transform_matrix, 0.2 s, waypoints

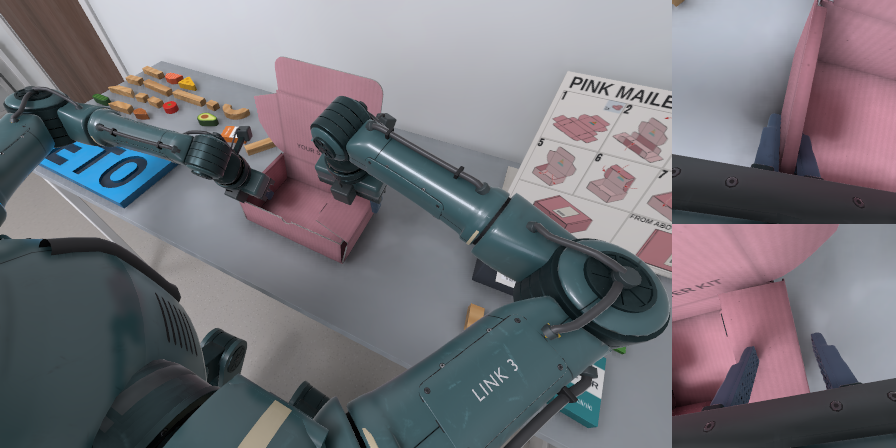R 471 -115 875, 33 -2 -95, -4 -100 1, 57. L 469 123 781, 48 -1 -88, -1 -100 0, 9. Base. Camera 114 -257 1303, 53 29 -80, 46 -89 -1
right matrix: 0.945 -0.037 0.326 0.471 -0.032 -0.999 -0.022 -0.115 0.326 0.010 -0.945 0.875; gripper: 0.057
left matrix: 0.878 -0.012 0.478 0.469 -0.009 -1.000 -0.008 0.123 0.478 0.003 -0.878 0.781; gripper: 0.009
base: 0.000 0.000 0.000

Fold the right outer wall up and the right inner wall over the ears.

right matrix: 0.945 -0.037 0.326 0.471 -0.031 -0.999 -0.024 -0.104 0.327 0.012 -0.945 0.860; gripper: 0.066
left matrix: 0.864 -0.017 0.503 0.471 -0.018 -1.000 -0.003 0.123 0.503 -0.006 -0.864 0.773; gripper: 0.000
